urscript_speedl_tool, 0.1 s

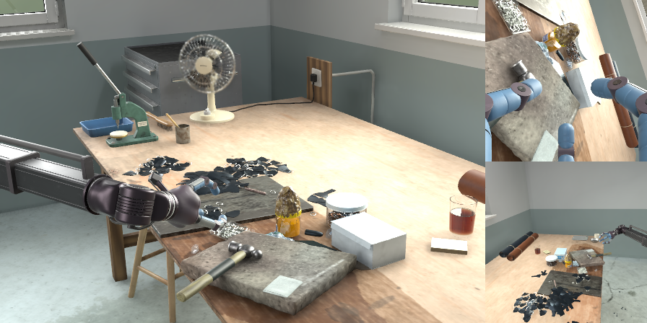R -89 554 1329, 54 36 76, 81 -47 -35, 56, tips 0 -35 146, 31 18 147, -31 18 147. Camera 1520, -1 32 95, 100 3 0

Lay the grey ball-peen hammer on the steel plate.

speedl(in_tool([-0.080, -0.046, 0.036, 0.00, 0.00, 0.00]), a=5)
rq_move(156)
set_thumb([0.000, 0.000, 0.000])
set_index([0.000, 0.000, 0.000])
set_middle([0.000, 0.000, 0.000])
